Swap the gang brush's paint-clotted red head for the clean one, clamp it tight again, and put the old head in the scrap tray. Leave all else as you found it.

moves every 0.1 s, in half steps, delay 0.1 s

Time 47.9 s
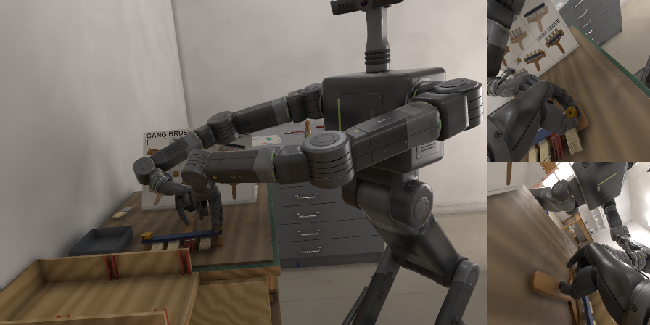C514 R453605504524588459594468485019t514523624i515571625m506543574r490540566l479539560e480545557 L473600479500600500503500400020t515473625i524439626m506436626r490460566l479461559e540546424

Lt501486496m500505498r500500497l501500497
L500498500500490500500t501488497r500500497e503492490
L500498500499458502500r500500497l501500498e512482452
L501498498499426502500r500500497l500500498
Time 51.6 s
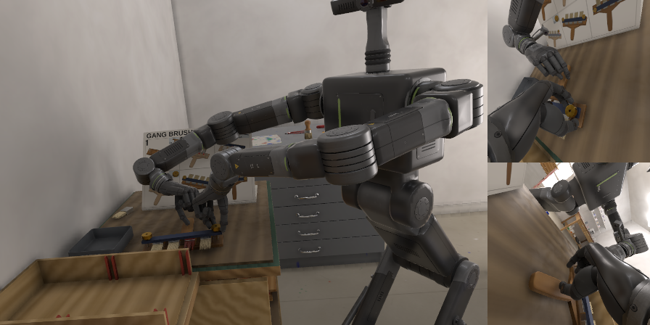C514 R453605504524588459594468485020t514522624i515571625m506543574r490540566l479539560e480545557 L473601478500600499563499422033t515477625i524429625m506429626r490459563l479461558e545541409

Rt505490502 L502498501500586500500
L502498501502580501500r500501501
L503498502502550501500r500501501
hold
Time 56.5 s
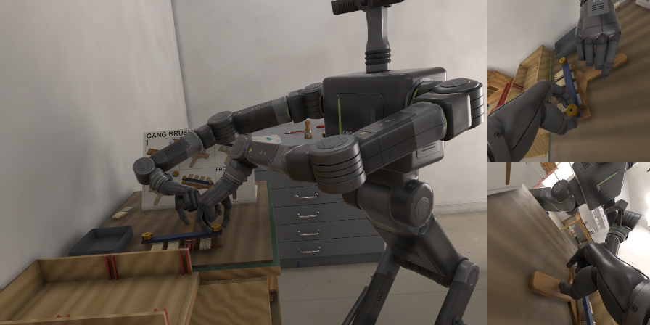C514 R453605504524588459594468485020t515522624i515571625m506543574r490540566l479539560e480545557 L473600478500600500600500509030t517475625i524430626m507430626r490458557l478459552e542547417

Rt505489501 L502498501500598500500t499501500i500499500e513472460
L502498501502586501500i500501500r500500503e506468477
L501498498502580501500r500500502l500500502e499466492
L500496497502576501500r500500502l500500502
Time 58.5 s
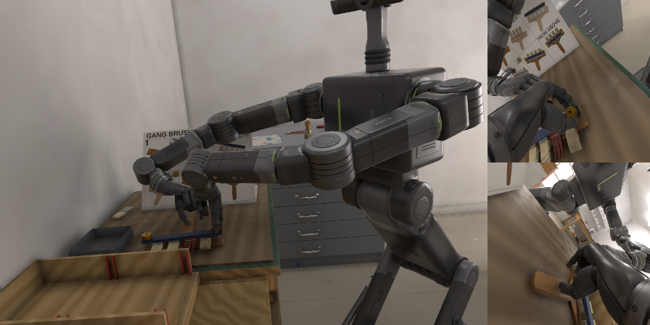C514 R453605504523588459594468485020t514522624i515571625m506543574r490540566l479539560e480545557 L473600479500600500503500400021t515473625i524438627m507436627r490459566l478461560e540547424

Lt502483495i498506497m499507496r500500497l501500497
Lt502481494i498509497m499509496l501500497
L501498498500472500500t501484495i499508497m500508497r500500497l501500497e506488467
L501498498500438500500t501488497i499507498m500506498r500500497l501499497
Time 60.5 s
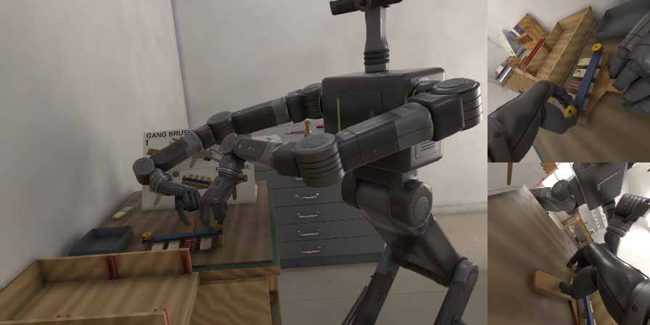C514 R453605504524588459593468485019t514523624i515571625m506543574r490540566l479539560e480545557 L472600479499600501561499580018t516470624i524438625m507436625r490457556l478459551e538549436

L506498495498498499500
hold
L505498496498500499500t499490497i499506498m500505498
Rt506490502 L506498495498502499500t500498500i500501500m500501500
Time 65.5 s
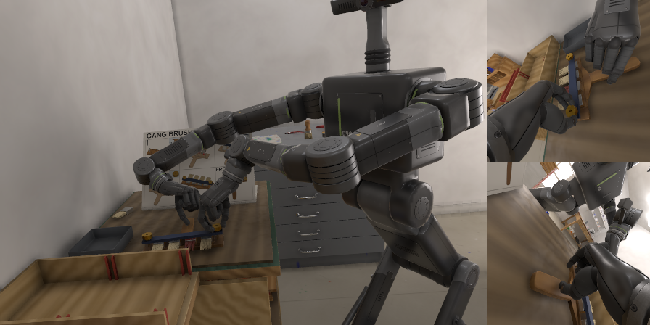C514 R453605504524588459594468485019t514523624i515571625m506543574r490540566l479539560e480545557 L473600479500600501589500546019t516470624i525436625m506436625r490457556l478458550e541548422

L504498498498420499500
L505498496497464500500
hold
hold
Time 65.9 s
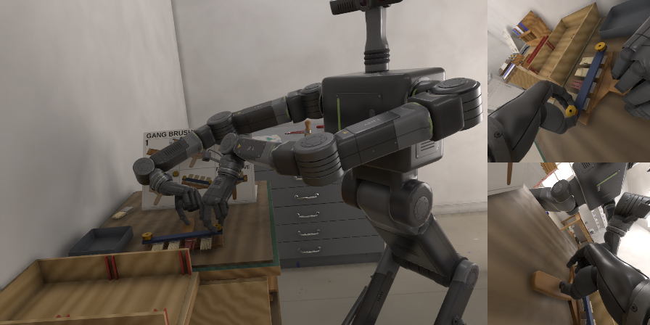C514 R453605504524588459593468485019t514523624i515571625m506543574r490540566l479539560e480545557 L473600479500600500559500581018t516470624i525436625m506437625r490457556l478458550e538549437

L502498497500502500500
Lt500490497i498506498m500504498
Rt506490502 L502498497500504500500t500498500i500501500m500501500
L502498497500522500500t500501500i500499500m500499500
L502498497500564500500t500501500i500498500m500498500
L504498498501600498500t500501500i500498500m500497500e518488405
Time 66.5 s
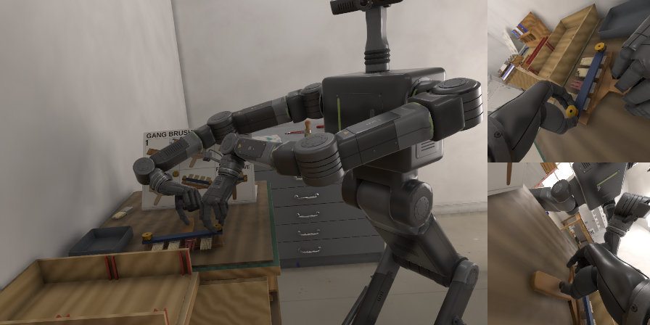C514 R453605504524588459594468485019t514523624i515571625m506543574r490540566l479539560e480545557 L473600478500600500563500578021t516472625i525435625m506436626r490457556l478458550e538549436

L503498500501614498500t500502500i500497500m500497500
L502498501500618500500t499505500i500495500m500494500r500501502l500501502
Rt505490501 L503498502502616501500r500501504l501502505e529486420
L503496502502610501500i499498500m500497500r500502507l500501504e524476439
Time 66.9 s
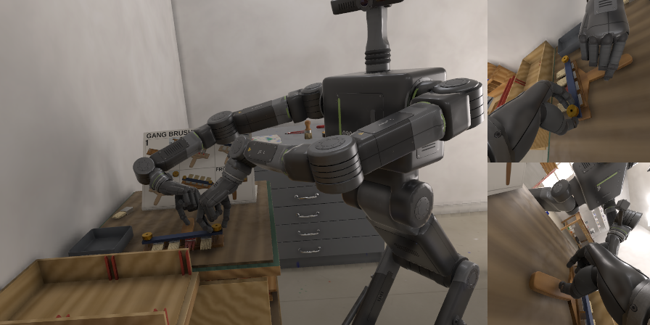C514 R453605504523588459594468485019t515523625i515571625m506543574r490540566l479539560e480545557 L473600478501600499599499516028t516475625i525432625m506432625r490458556l478459551e543547417

L504496501503596500500r500501506l501501506e512456459
L502496501503584500500e503444478
Rt505489500 L502496501503576502500r500500502l501501504e499458492
L500494500503572502500r500500502
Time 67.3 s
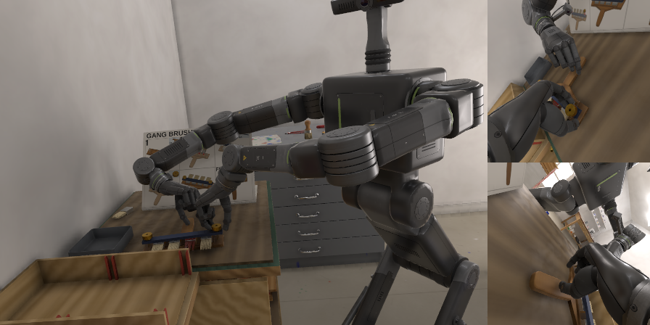C514 R453605504523588459594468485019t514523625i515571625m506543574r490540566l479539560e480545557 L473601478502600499586498449033t515478625i524430625m506429625r490460563l479461558e545539408

L500496497502570501500r500500502l500500501
L500498500500572500500
L502498501500580500500
L502498501500588500500
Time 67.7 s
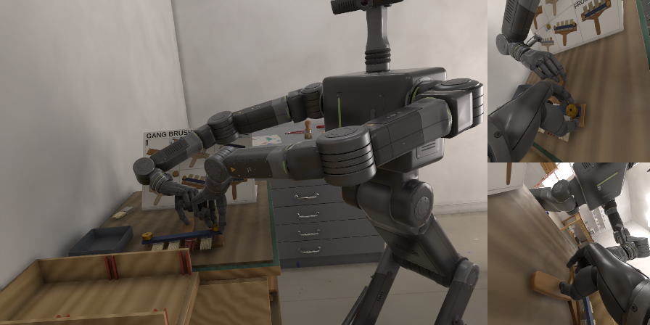C514 R453605504524588459594468485020t514522624i515571625m506543574r490540566l479539560e481545557 L473600478501600499551499414033t515478625i524430625m506429625r490460566l479461560e544542411

L502498501502578501500
L503498502502546501500
Rt505490502
hold
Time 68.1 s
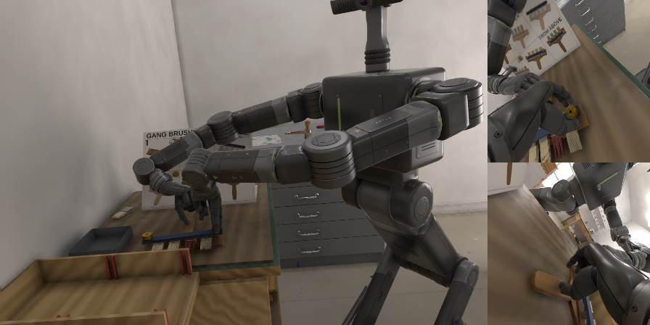C514 R453605504524588459593468485020t514523623i515571625m506543574r490540566l479539560e481545557 L473600479501600500504500400033t515478625i524430625m506429625r490460566l479461560e540546424

hold
Lt500497500i500502500m500502500
Lt500494500i500505500m500505500
Lt500494500i500505500m500505500
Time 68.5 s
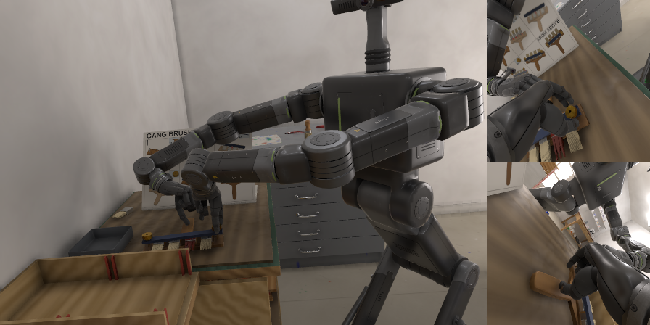C514 R453605504524588459594468485020t514523624i515571625m506543574r490540566l479539560e481545557 L473600478500600500503500400032t515477625i524430625m506430625r490460566l479461560e540546424

Lt500494500i500505500m500505500
Lt500495500i500505500m500506500
Lt499500500i500505500m500501500
Lt500494498i500502499m500503498
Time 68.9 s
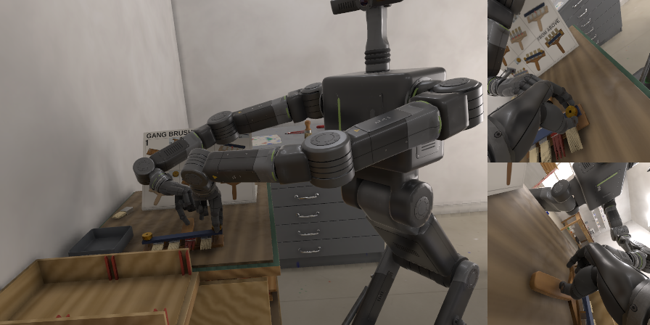C514 R453605504524588459594468485019t514523624i515571625m506543574r490540566l479539560e481545557 L473600478500600500503500400021t515472625i524436626m506435626r490460566l479461560e540546424

Lt501487496i499504498m500506497r500500498l500500498
Rt506490501 L502498497500498500500t501485495i499505498r500500497l501500497
L501498498500472500500t501488497r500500497e507484466
L501498498500438500500r500500497l501499497
L502498497499418502500r500500497
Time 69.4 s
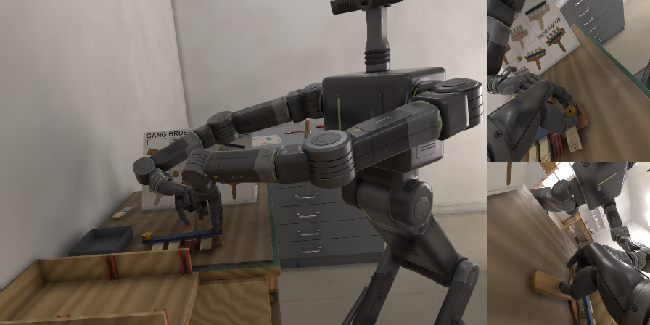C514 R453605504524588459594468485019t514523624i515571625m506543574r490540566l479539560e480545557 L473600478501600499510499400019t515470624i524436625m507435625r490460563l479461557e541545421

L501498498500420503500t501487496i499506498m499507497r500500497l500500498
L503498500502428501500t502486496i498508498m499508497r500500497l500500498e509450467
L501498498500432500500t502484495m499509496l500500498
L501498498500434500500t502486496m500508497r500499497l500499498e498456496
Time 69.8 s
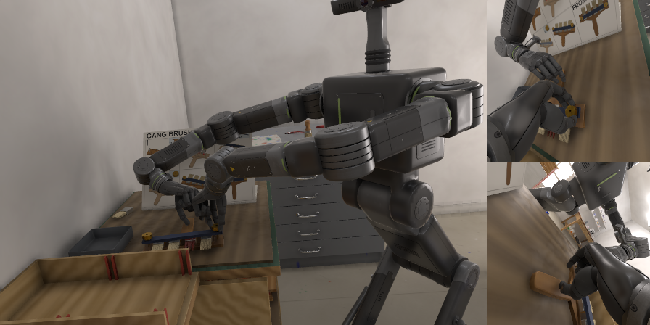C514 R453605504524588459594468485020t514522624i515571625m506543574r490540566l479539560e480545557 L473600478500600500560500420019t515469624i524436625m506435625r490460559l479460554e544537409

L503498500500434500500t501485495i499509497m500509497l500499498e501494498
L503498500500432500500m500508497e502528501
L501498498500422500500t501486496r499499499l500499499e499552512
L501498498500406500500t501485495m500509496e494574533
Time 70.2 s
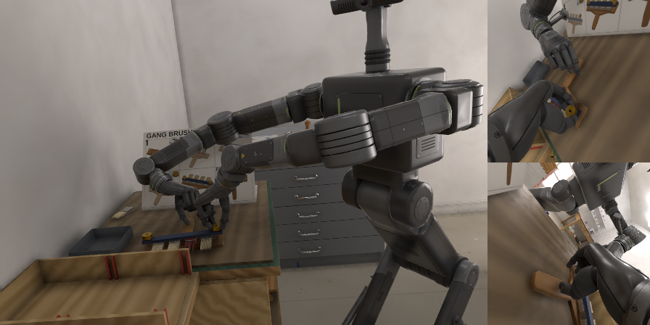C514 R453605504524588459594468485019t514523624i515571625m506543574r490540566l479539560e480545557 L473600479501600500590499456018t515469624i524436625m506435625r490459557l478459552e544534409

L501498498500390500500r500498499e487582560
L502498497500384500500m500509497
L502498497499382502500
L502498497497382500500e470502608
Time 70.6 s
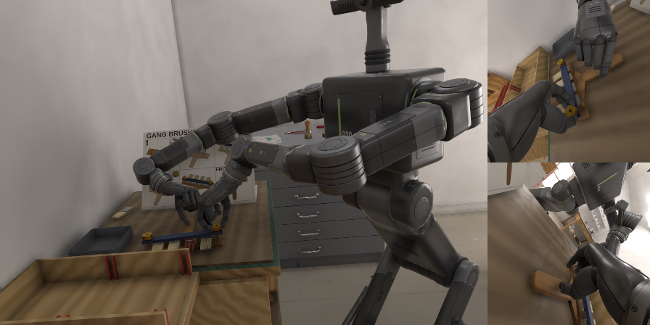C514 R453605504524588459594468485019t514523624i515571625m506543574r490540566l479539560e480545557 L473600479501600501596499526018t516469624i525436625m506435625r490457556l478458551e542548419

L502498497498398499500t501486496i498508498m500507498
L505498496498442499500t500490497i498506498m500505498
L505498496
Lt500488497i498507498m499506498
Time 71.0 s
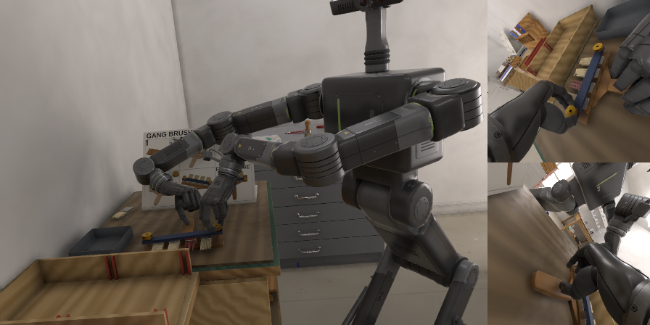C514 R453605504524588459594468485019t514523624i515571625m506543574r490540566l479539560e480545557 L472600479500600500560500580019t516470624i524436625m507436625r490457556l478458551e538549437

Rt506490502 Lt500485496i498508498m499507498
Lt500487496i498507498m500506498
L504498498500504500500t500495498i499503499m500502499
L504498498500508500500t500501500i501500500m501499500
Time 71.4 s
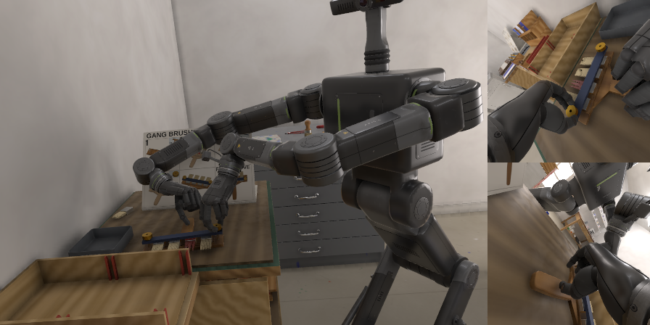C514 R453605504524588459594468485019t514523624i515571625m506543574r490540566l479539560e480545557 L472600479500600500559500581019t517470624i524436625m506436625r490457556l478458551e538549437

L502498497500542500500t499501500i500499500m500498500
L502498497500584500500t499502500i500498500m500498500e513488419
Rt506490501 L502498497500610500500t499502500i500498500m500497500
L503498500500616500500t499505500i500496500m500495500
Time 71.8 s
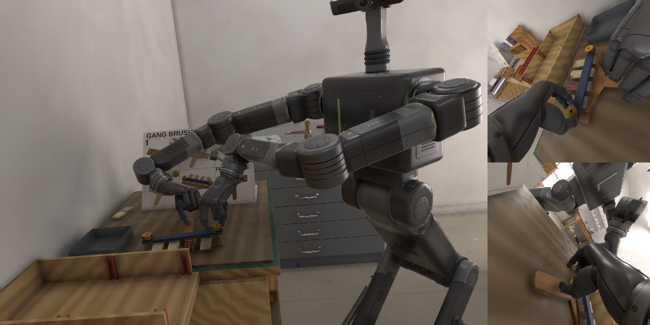C514 R453605504524588459594468485019t514523625i515571625m506543574r490540566l479539560e480545557 L473600478500600500579500562023t517472624i524434625m506434625r490457556l478458551e539549429

L503498502501616498500t499505500i500496500r500501502l500501504e530486416
L503498502503614500500t499503500r500502506l500501503
L502496501502604501500t499501500r500502504l501502506e519466449
L502496501502590501500r500501506e506446470
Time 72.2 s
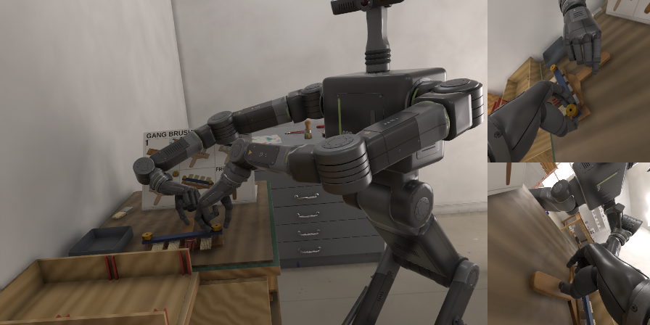C514 R453605504523588459594468485019t515523625i515571625m506543574r490540566l479539560e480545557 L473601478501600499599498486032t516477624i524430625m506430625r490458558l478459554e545546412

Rt505490500 L502494501502580501500r500501505l500500503e496442488
L500496500503574502500l500500502e497474498
L498494499503572502500
L500496500502570501500r500500501
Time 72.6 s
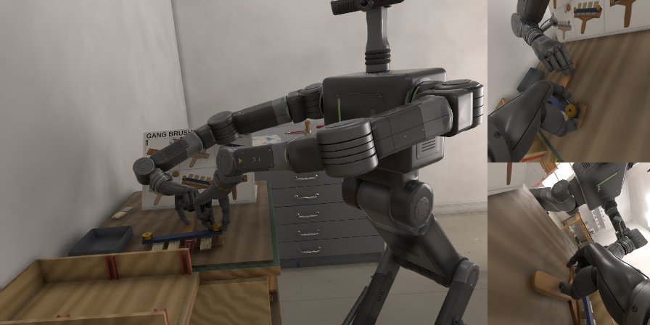C514 R453605504524588459594468485020t514523624i515571625m506543574r490540566l479539560e480545557 L473600478501600499575499433033t515477624i524429625m506429625r490460565l478460558e545537408

L503498500500574500500
L503498500500582500500l500500501
Rt505490502 L502498501500588500500
L503498502502564501500
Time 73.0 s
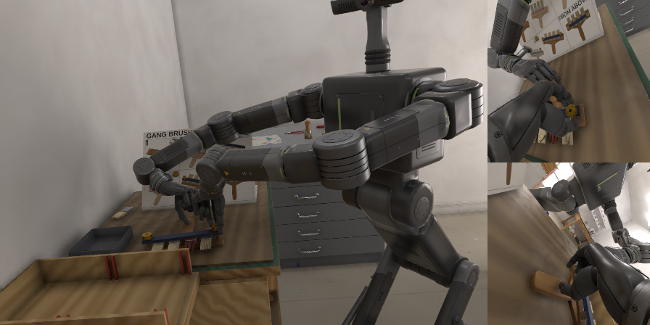C514 R453605504524588459594468485020t514522623i515571625m506543574r490540566l479539560e480545557 L473600478501600499531499405033t515477624i524429625m506429625r490460566l478461559e543544415

Rt506491502 L503498502502530501500
L502498497
hold
hold
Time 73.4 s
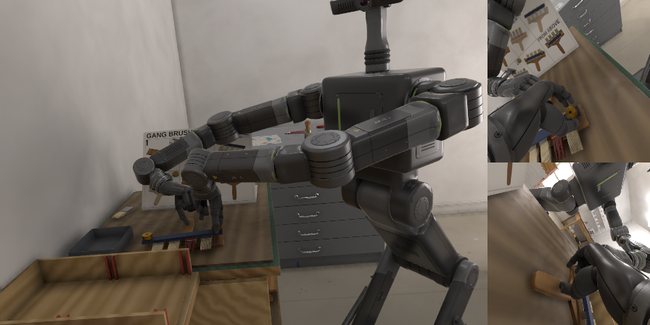C514 R453605504524588459594468485019t514523624i515571625m506543574r490540566l479539560e480545557 L473600479500600500503500400033t515477624i524429625m506429625r490460566l478461560e540546423

hold
Lt500498500i499502500m500502500
Lt500495500i499505500m500505500
hold
Lt499496500i500505500m500505500
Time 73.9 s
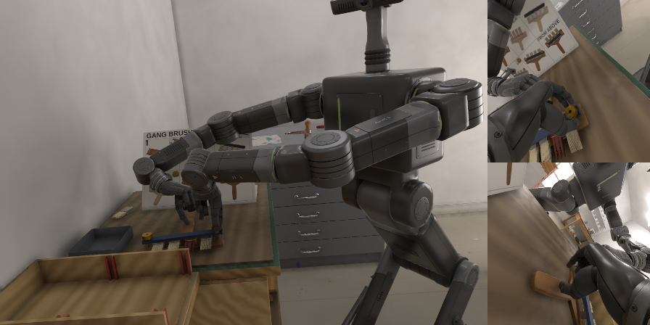C514 R453605504524588459594468485019t514523624i515571625m506543574r490540566l479539560e480545557 L473600478500600500503500400029t516475624i524432625m506431625r490460566l478461560e540546423

Lt499496500i500505500m500505500
Lt500496500i500505500m500500499
Lt500501500i500505500m500499500
Rt505490501 Lt500495499i500502499m500504499
